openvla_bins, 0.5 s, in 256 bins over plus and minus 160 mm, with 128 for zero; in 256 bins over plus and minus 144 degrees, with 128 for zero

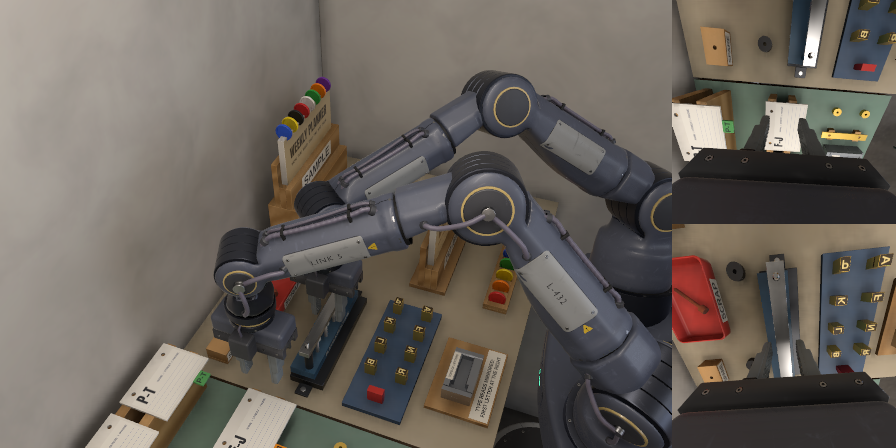R -13 146 1165, 3 75 66, 92 23 -31, 34. L -111 216 1022, 3 75 66, 92 23 -31, 40. Base. Camera 962, -3 -75 -66

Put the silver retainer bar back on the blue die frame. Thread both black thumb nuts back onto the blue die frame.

127 111 114 128 128 128 78 128 128 128 128 128 128 93 128 128 128
